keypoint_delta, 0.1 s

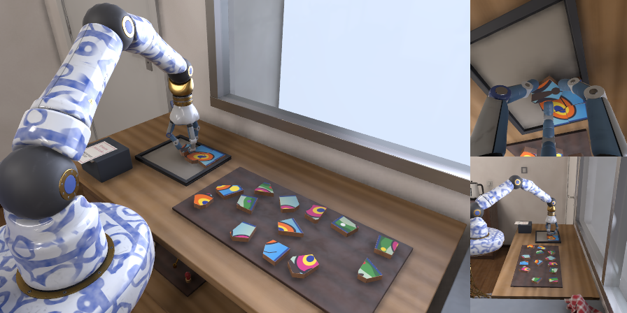R -165 536 985, 1 100 0, 100 -1 -1, 38, tips 0 -27 147, 23 13 147, -24 14 146. Base. Camera 576, -1 51 86, 100 2 0

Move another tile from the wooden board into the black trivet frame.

R500503500514501500486501501t500504499i496498498m504497498
